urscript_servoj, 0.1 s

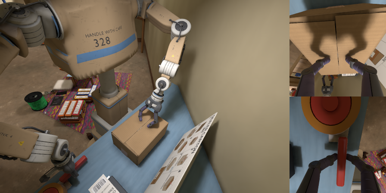R joints 62 62 -121 100 -38 -23 -58, 220 -434 45, -1 -5 -100, -100 0 1, 15, tips 0 -6 144, 0 26 145. L joints 80 -2 -123 76 -29 5 -14, 350 -57 146, -4 -47 -88, 100 -9 0, 40, tips 0 29 146, 0 -28 147. Torso joints 720. Base. Camera 561 -409 741, -39 60 -70, 80 60 7
servoj([1.0908, 1.0892, -2.1173, 1.7534, -0.6576, -0.4081, -1.0186]) # right
rq_move(224) # right
set_thumb([0.000, -0.006, 0.144]) # right
set_index([0.000, 0.026, 0.145]) # right
servoj([1.3962, -0.0361, -2.1450, 1.3260, -0.5025, 0.0849, -0.2466]) # left
rq_move(174) # left
set_thumb([0.000, 0.029, 0.146]) # left
set_index([0.000, -0.028, 0.147]) # left
set_torso([0.720])
set_base([0.000, 0.000, 0.0000])

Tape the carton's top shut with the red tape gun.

servoj([1.1702, 1.1052, -2.1038, 1.8817, -0.8461, -0.5444, -0.8800]) # right
rq_move(255) # right
set_thumb([0.000, 0.018, 0.129]) # right
set_index([0.000, -0.012, 0.129]) # right
servoj([1.3858, -0.0426, -2.1507, 1.3120, -0.5003, 0.0839, -0.2506]) # left
rq_move(170) # left
set_thumb([0.000, 0.031, 0.147]) # left
set_base([0.000, 0.000, 0.0002])
